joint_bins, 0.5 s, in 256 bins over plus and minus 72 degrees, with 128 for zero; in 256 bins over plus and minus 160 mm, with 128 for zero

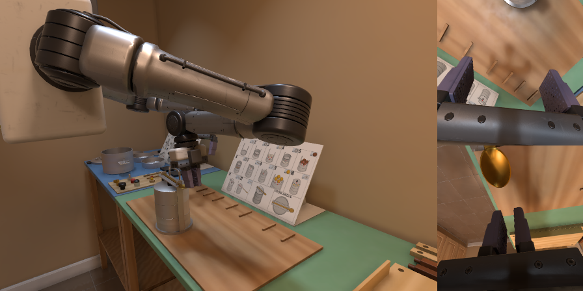R joints 70 30 -101 131 66 -99 13, 305 -116 1071, 0 -23 -97, 100 1 -1, 14. L joints 70 34 -85 98 92 -86 -88, 471 116 1095, -28 -16 -95, -49 87 0, 93. Torso joints 621. Base. Camera -31 -741 1331, 55 81 -21, 82 -57 -3

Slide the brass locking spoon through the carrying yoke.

130 174 141 123 147 171 51 163 128 128 128 128 128 128 128 250 128 128 128 128
